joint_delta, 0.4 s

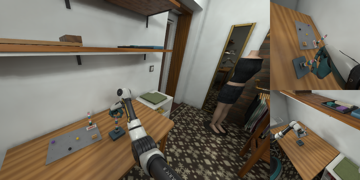R joints 61 6 70 35 -103 -43, 646 -195 164, 0 0 -100, 59 81 0, 2, tips 18 34 106, 18 58 108, 6 43 68, -10 40 61, -21 40 54. Torso joints 313. Base. Camera 107 -47 628, 80 -44 -40, -47 -88 3

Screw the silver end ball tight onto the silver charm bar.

R412412638175573873498t500506497i501493497m500500497r500501497l500501498 B500500500
